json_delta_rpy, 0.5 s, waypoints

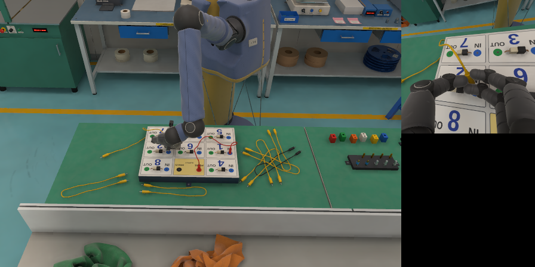R 281 -865 85, -58 28 -77, 67 70 -24, 0, tips 0 -12 159, 15 12 161, -15 2 156. Base. Camera 1166 -1551 1194, -50 53 -68, 71 70 2

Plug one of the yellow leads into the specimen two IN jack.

{"arm": {"position": {"x": 5.4, "y": -4.9, "z": -10.1}, "rotation": {"roll": 0.5, "pitch": 0.4, "yaw": 0.0}, "thumb": {"thumb_x": 0.0, "thumb_y": 2.8, "thumb_z": -1.7}, "index": {"index_x": 0.0, "index_y": -9.0, "index_z": -5.0}, "middle": {"middle_x": 0.0, "middle_y": 2.9, "middle_z": 1.9}}}
